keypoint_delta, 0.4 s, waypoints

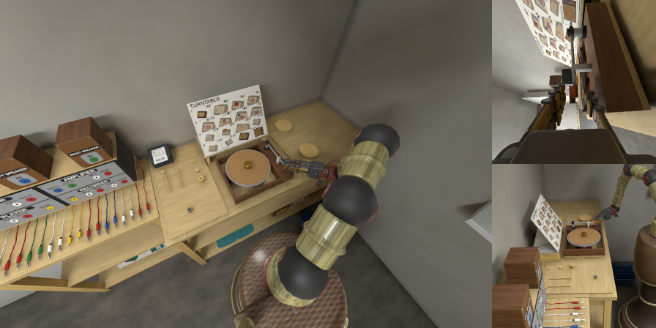R 218 779 562, -98 3 21, 3 100 -1, 38. Base. Camera 900, 0 80 59, 100 0 0

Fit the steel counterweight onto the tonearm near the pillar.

R539461490496533501508523499 B501499500
